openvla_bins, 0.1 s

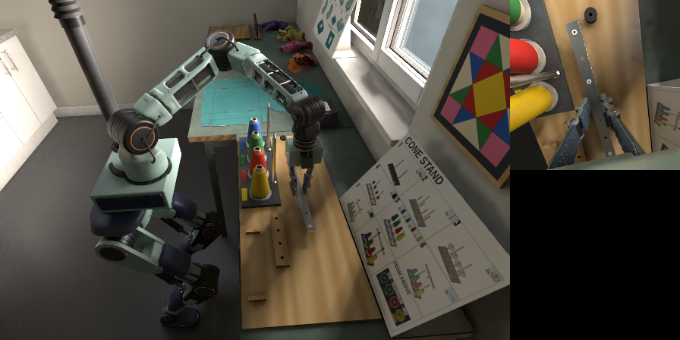R 143 58 909, 3 74 68, 99 -10 6, 23. Base. Camera 727, -3 -74 -67

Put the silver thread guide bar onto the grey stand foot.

126 110 125 128 130 129 25 128 128 128
